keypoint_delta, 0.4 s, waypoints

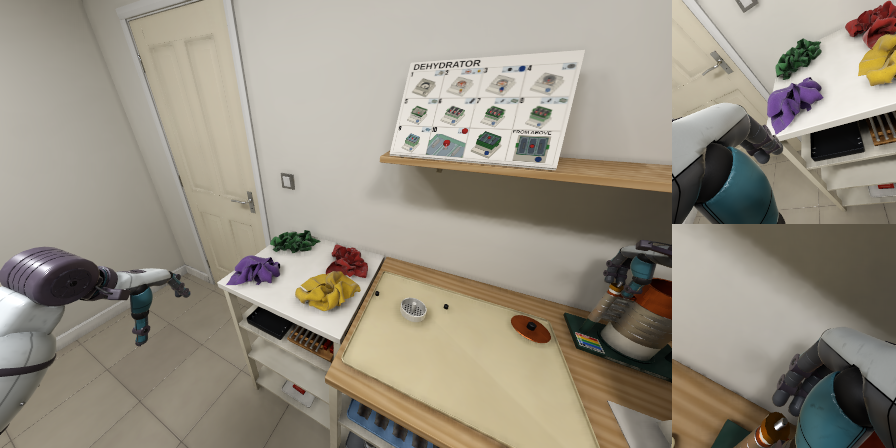R 834 464 499, 2 100 2, 49 -3 87, 34, tips 15 29 153, 33 83 154, 9 84 154. L -443 472 405, -1 100 0, -7 0 -100, 119, tips 21 14 152, 30 -130 154, 6 -130 154. Base. Camera 684, 0 47 88, 100 0 0

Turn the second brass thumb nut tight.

R472501493503499505499499497t508505500i500500500m500501501 L500500500500500500500500500 B500500501
